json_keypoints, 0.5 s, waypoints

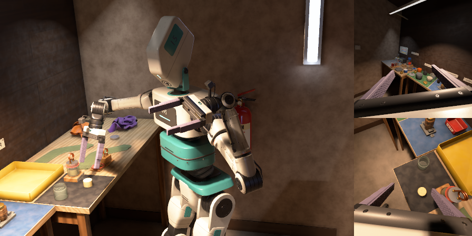R 474 -171 136, 35 14 -93, 21 -98 -7, 128. L 369 397 478, 100 -6 -7, -3 -96 29, 128. Base. Camera 954 1556 921, -46 -83 -32, -86 50 -6
{"right": {"points": [432.8, -188.0, 247.7, 458.9, -98.5, 142.0, 489.9, -242.8, 131.0]}, "left": {"points": [249.3, 403.4, 486.4, 366.3, 325.8, 499.4, 371.3, 467.4, 456.6]}, "base": [0.0, 0.0, 0.000]}

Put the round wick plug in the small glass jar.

{"right": {"points": [432.9, -206.5, 229.5, 475.7, -130.5, 118.8, 482.3, -278.4, 118.7]}, "left": {"points": [249.3, 403.4, 486.6, 366.2, 325.8, 499.6, 371.3, 467.3, 456.8]}}
